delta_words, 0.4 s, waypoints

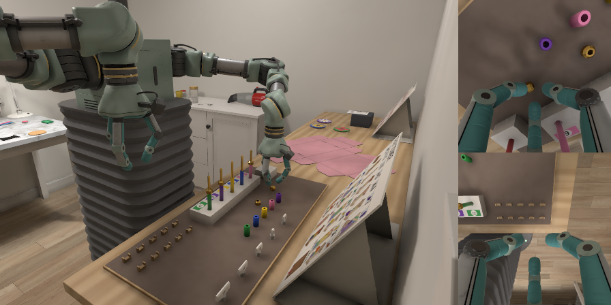R -196 216 540, 1 100 -1, -89 0 -46, 35, tips 0 -26 146, 22 13 146, -23 13 146. L 140 417 859, 0 100 0, -60 0 -80, 24, tips 0 21 146, 17 -10 146, -17 -10 146. Base. Camera 1274, 0 35 94, 100 0 0

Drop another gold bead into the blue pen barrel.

R right 0 tipaway 1 close 1t500500500i500500500m500500500 L down 32 tipaway 0 open 3t500501501i501499501m499499501 B500499500
